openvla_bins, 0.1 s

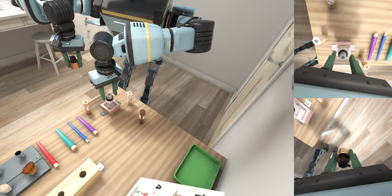R -319 -149 648, -10 69 72, -97 10 -23, 37. L -155 -14 601, -9 69 72, -77 40 -49, 42. Base. Camera 520, 10 -70 -71

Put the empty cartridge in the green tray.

128 128 128 128 128 128 65 128 128 128 128 128 128 28 128 128 128
